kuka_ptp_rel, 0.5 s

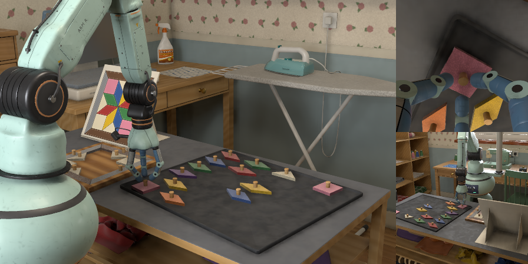R joints -8 34 128 -5 11 22, 357 52 830, 0 0 -100, 99 -16 0, 25, tips 0 -20 147, 18 10 146, -18 10 146. Torso joints 303. Base. Camera -631 -1018 1413, 72 63 -30, 65 -76 -2

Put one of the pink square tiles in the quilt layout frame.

PTP_REL {A1 0.00, A2 2.69, A3 -0.54, A4 -1.23, A5 -2.16, A6 1.25}
GRIP(12.8)
SET_thumb({thumb_x 0.0, thumb_y 7.7, thumb_z 0.0})
SET_index({index_x -5.9, index_y -3.9, index_z 0.0})
SET_middle({middle_x 5.5, middle_y -2.7, middle_z 0.1})
